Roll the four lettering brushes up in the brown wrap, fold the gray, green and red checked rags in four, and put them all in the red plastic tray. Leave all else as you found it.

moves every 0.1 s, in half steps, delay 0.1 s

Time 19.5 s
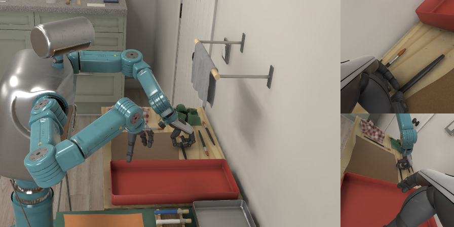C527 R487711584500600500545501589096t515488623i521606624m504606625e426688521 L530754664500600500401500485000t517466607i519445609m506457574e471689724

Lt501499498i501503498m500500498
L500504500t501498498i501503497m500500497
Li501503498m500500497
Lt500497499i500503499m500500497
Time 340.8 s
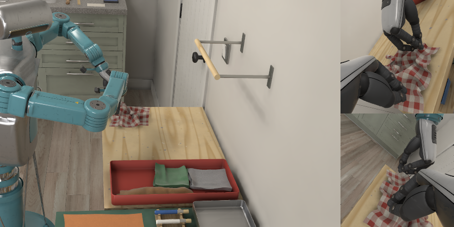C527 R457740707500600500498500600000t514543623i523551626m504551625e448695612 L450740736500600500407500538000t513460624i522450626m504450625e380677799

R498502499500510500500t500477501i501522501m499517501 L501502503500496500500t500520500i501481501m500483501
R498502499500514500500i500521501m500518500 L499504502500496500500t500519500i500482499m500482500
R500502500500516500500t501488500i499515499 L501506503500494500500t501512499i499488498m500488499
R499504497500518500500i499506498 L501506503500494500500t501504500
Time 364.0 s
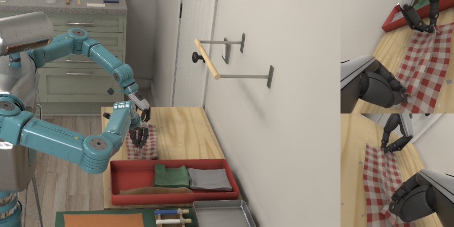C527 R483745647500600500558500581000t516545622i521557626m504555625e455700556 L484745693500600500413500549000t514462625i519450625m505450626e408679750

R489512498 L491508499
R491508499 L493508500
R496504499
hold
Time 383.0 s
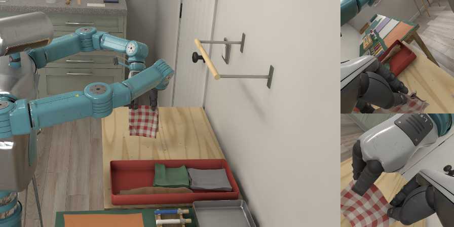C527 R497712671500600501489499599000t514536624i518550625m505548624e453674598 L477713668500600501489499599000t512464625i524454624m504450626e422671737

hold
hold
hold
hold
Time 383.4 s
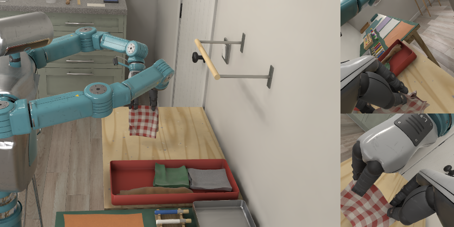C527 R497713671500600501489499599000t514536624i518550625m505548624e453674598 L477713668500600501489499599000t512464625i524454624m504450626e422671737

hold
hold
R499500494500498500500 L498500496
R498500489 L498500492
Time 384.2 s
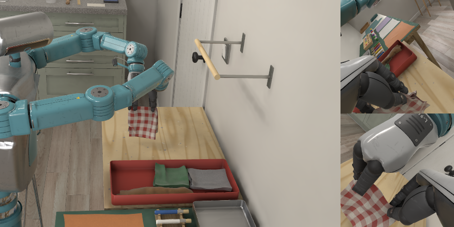C527 R496713668500600500488500599000t514536624i518550625m505548624e455674592 L476713665500600501489499599000t512464625i524454624m504450626e423671735

R495502475 L495500475e507490490
R495502472499498502500 L495500472
R494500469 L493500471500498500500
R493498467e507496454 L492502468
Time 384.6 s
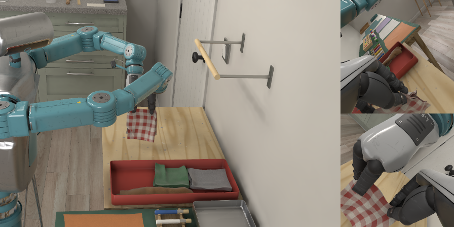C527 R495713662500600500488500599000t514536624i518550625m505548624e457675583 L475713660500600501489499599000t512464625i524454624m504450626e425669733

R491500463 L491502463
R491500460500498500500 L491500460
R492502458 L490500457497498501500
R491502456 L491500456
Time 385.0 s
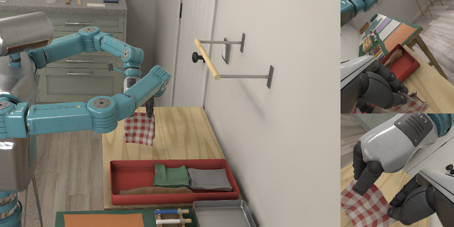C527 R493713654500600500487500599000t514536624i518550625m505548624e459675572 L473713652500600501488499599000t512464625i524454624m504450626e428668729

R491502453499498502500 L491502453
R492502451 L492504451e515486471
R495504451 L492506451e516488470
R496506452 L495506451500498500500
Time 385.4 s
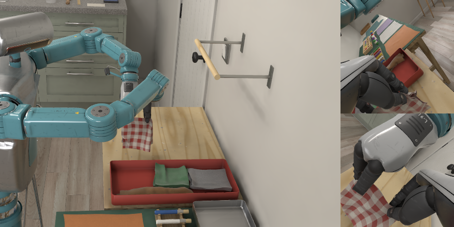C527 R492713644500600500486500599000t514536624i518550625m505548624e459677561 L471713641500600500487500599000t512464625i524454624m504450626e431666723

R496508452e494502455 L496508452
R498508453e491500456 L498506453
R498508453 L496508452
R499512451 L498512453
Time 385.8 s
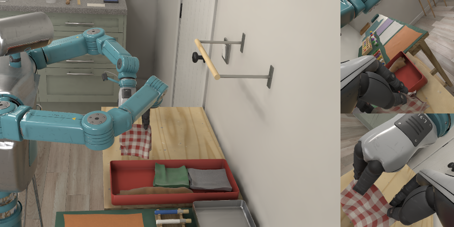C527 R491715633500600500486500599000t514536624i518550625m505548624e457678551 L471715631500600500486500599000t512464625i524454624m504450626e434666715

R501514452 L500516454
R502516453 L501518455
R506518456 L504518455
R506520456 L504520455
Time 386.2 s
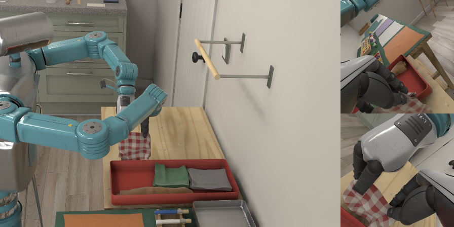C527 R491718623500600500486500599000t514536624i518550625m505548624e455681543 L471718620500600500486500599000t512464625i524454624m504450626e438668707

R506522456 L503522456e511504459
R507524457 L505524457
R506526458 L506524458
R505528460e488508475 L505528460
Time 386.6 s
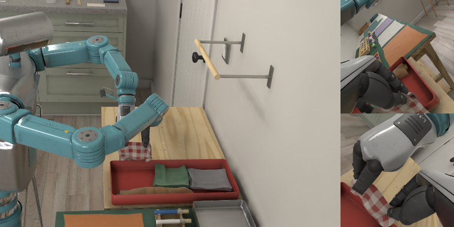C527 R492723614500600500486500599000t514536624i518550625m505548624e452684537 L472723611500600500486500599000t512464625i524454624m504450626e440670698

R507528461e486506474 L504530462
R506530463 L504530462
R506532463 L506532463
R506530466 L506532466e503536466
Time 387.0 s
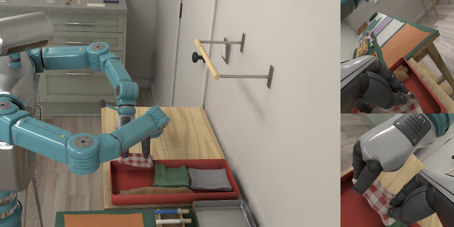C527 R493730605500600500486500599000t514536624i518550625m505548624e450686532 L473730603500600500486500599000t512464625i524454624m504450626e441674689

R507530468 L504530469e502544472
R505530472 L503528471e500542471
R505528472 L503528473e499534473
R505524475 L504526476e498530474
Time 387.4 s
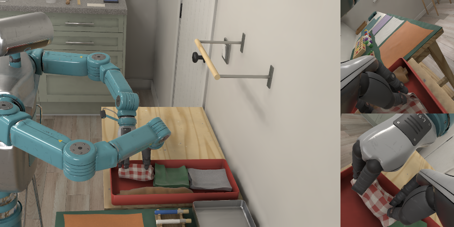C527 R494736598500600500486500599000t514536624i518550625m505548624e447689529 L474736596500600500486500599000t512464625i524454624m504450626e441683683

R505522479 L503524478e497532476
R503520481 L502522479
R502520482 L501518484
R503518485 L502516487
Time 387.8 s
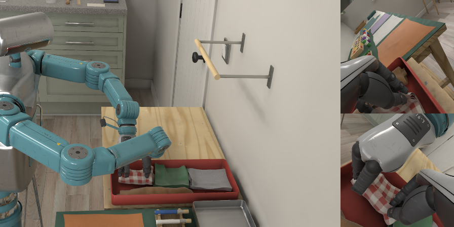C527 R495741594500600500486500599000t514536624i518550625m505548624e446691527 L475741591500600500486500599000t512464625i524454624m504450626e441688678

R503514488 L503516488
R503512488 L501514488
R502510489 L501510491
R500508493 L500508493
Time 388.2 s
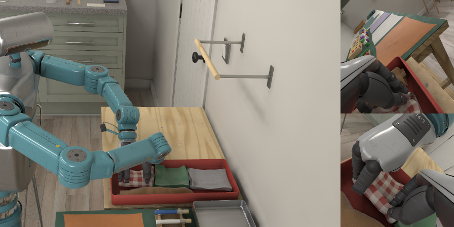C527 R496744591499600500486500599000t514536624i518550625m505548624e445692526 L475744588500600500486500599000t512464625i524454624m504450626e440690675

R501504496
hold
hold
L500500500
Lt505475491
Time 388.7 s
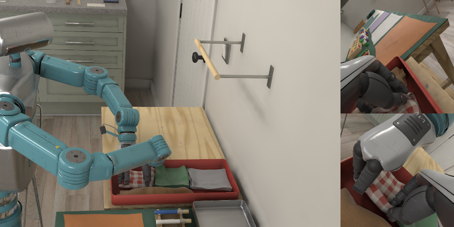C527 R496745590500600500486500599000t514536624i518550625m505548624e445692526 L475745588500600500486500599000t512464625i524454624m504450626e440690674

Rt502514495i502493497m499501499 Lt505482494i497506497m501503497
R500502500t502503499i502504500m499509501 L501502498t504496498i498494501m500493499
R501504498t501495500i502514501m499514501 Lt503505499i498488500m500487500
R499506497t500493500i501514500m500514501 L501504498t504507499i499482502m500487499
R498506499t500492501i501512500 L501504498t503508500i498483500
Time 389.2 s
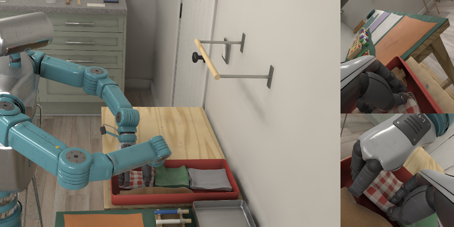C527 R496745590500600500486500599012t515533624i520560625m504560625e445693526 L475746587500600500486500599009t514466624i522445625m504439626e440691673

R499506497t500496501i501504500 L501504498t501505500i499489500
R499504497m500501500 L501502498t500501500i500498499m500499500
R498504499i500499500 L501502498
Ri500499500
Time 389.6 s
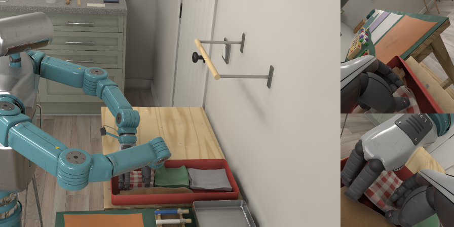C527 R496746589500600500486500599020t515529625i521565625m504564625e445693526 L476746587500600500486500599020t515471624i521435625m504436625e439691673

Li500501500
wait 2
R499496497 L499496497
R502490494 L501492496
R502484494 L502486494
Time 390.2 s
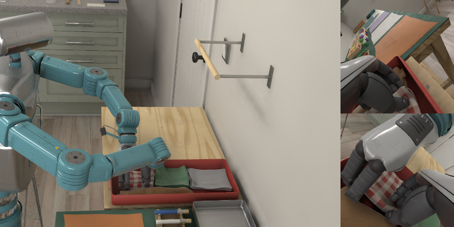C527 R496746589500600500486500599020t515529625i521564625m504564625e445693525 L476746587500600500486500599019t515470624i521436625m504436625e439691672

R502480494 L501480496
R501476496 L499476497
R500474500 L500476500
R502476501 L500476500
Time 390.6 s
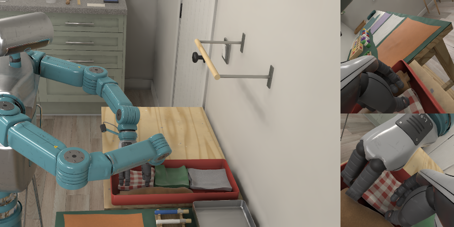C527 R496741588500600500486500599020t515529625i521564625m504564625e445691525 L476741586500600500486500599019t515470624i521436625m504436625e440688672

R502478501 L500476500
R500482500 L501482498
R500486500 L500488500
L500494500
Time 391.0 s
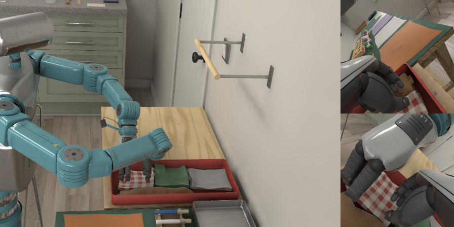C527 R496737588500600500486500599020t515529625i521564625m504564625e445690525 L476737586500600500486500599019t515470624i521436625m504436625e440686672

hold
R500500500
hold
R500498500t500498499i500502500m500502500 Lt500503500i500496500m500497500
R500492500t500492499i500508500m500508500e500490500 L499494502t500509500i500491500m500491500
R501486498500502500500t500487500i500513500m500513500e499486497 L498488503t500514500i500486500m500486500
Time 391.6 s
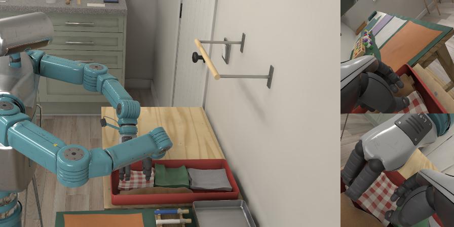C527 R496736588500600500486500599021t515529624i521565625m504565625e445689525 L476737586500600500486500599022t515472624i521435625m504434625e440686672

R499480497t500483500i500517500m500517500 L498482506500498500500t500518500i500483500m500483500
R499474497500502500500t500482500i500518500m500518500 L500478507t500518500i500482500m500483500
R502466497500504500500t500486500i500513500 L499472509500498500500
R501462496500506500500 L497468512500496500500
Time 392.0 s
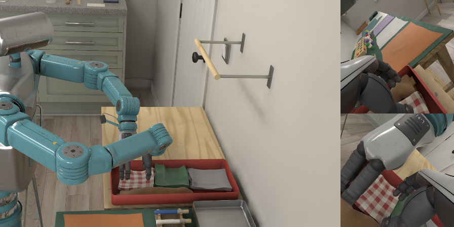C527 R496731588500600500488500599060t515510624i521585626m504585625e445686524 L475732587500600500485500599061t515491624i521415625m504415625e440683674

R498460492500510500500 L494464516500494500500e503470524
R497460491500512500500 L494462520500494500500
R495460487501518498500 L493464529502490501500
R491464484500522500500 L491464535502488501500
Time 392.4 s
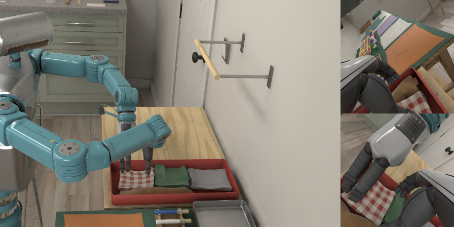C527 R496723586500600500496500600070t515504624i521589626m504589625e442683521 L474724591500600500481500598069t515495624i521411625m504411625e441677681

R491464482500526500500 L489466541500484500500
R491464482500528500500 L489468545500482500500
R489464481500528500500 L486468549500482500500
R489464481500528500500 L486468549500482500500e491464552
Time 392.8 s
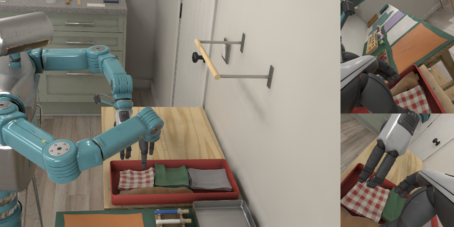C527 R494715582500600500516500599070t515504624i521589626m504589625e437680515 L472717600500600500469500595070t515495624i521411625m504411625e441671692

R489466481500528500500 L489468548502482501500e487462552
R488468482502526501500 L489468548502482501500
R484474484502526501500 L488470550500482500500
R482478488500528500500 L488472550499482502500
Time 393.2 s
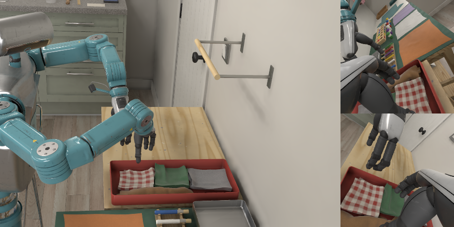C527 R491707578500600500536500593070t515504624i521589626m504589625e431677510 L469710611501600500456500590070t515495624i521411625m504411625e438664703

R480482491500528500500e471488478 L490474551501482503500
R478486493500528500500e475484483 L493478553502480501500
R477490492500528500500e473494482 L495482554500478500500
R477488492500526500500e475498483 L495484557500478500500
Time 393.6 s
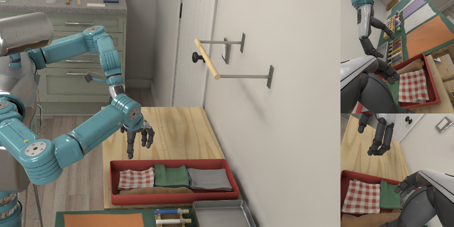C527 R486704576500600500555500584070t515504624i521589626m504589625e425675506 L467705622500600500443500582070t515495624i521411625m504411625e433659714

R478488493500526500500e478498485 L496486555502480501500
R480488494500526500500e482494491 L498486554502480501500
R480490494499524502500 L498488549500480500500
R480490494499522502500 L496488545500482500500
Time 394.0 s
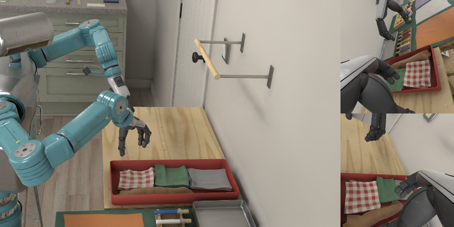C527 R482701574501600500570500571070t515504624i521589626m504589625e421674503 L467702634500600500431500572070t515495624i521411625m504411625e428656723

R484494494500520500500 L497492541502486501500
R486494496500518500500 L500492536502488501500
R488494497500514500500 L500492529500488500500
R489494498500510500500 L499492523500490500500
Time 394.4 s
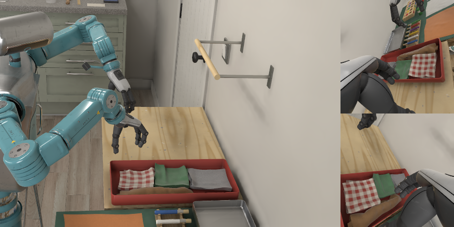C527 R478700573500600500580500560070t515504624i521589626m504589625e419674502 L466700643500600500423500564070t515495624i521411625m504411625e424656728

R492496497500508500500 L499494519500492500500e489492509
R495496497500508500500 L500496514e490492508
L499498509500498500500
hold
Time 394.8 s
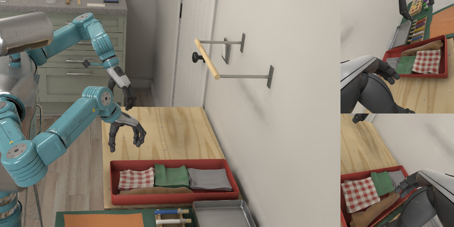C527 R477699572500600500584500555070t515504624i521589626m504589625e418674502 L466699646500600500420500560070t515495624i521411625m504411625e422654730

hold
hold
hold
hold
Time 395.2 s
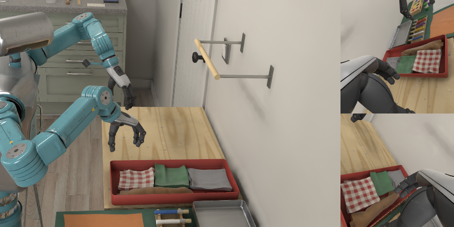C527 R477699573500600500584500555070t515504624i521589626m504589625e418674502 L466699647500600500420500560070t515495624i521411625m504411625e422654730

hold
hold
hold
hold
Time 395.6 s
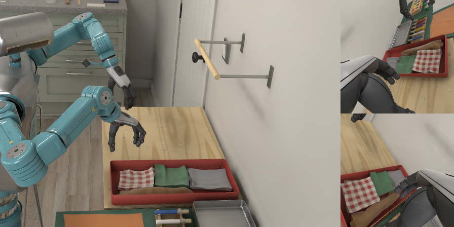C527 R477699573500600500584500555070t515504624i521589626m504589625e419674502 L466699647500600500420500560070t515495624i521411625m504411625e422654730

done
